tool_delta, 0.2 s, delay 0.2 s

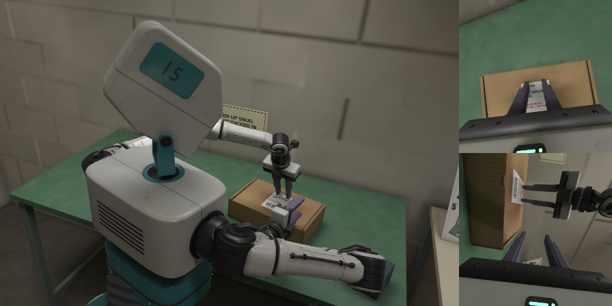R 269 739 1033, 56 6 82, 3 -100 5, 48. L 248 800 1207, 20 94 28, 82 0 -57, 33. Camera 901, 2 47 88, 100 -5 0

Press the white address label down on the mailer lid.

R442523508498500500509 L498500506500499500500
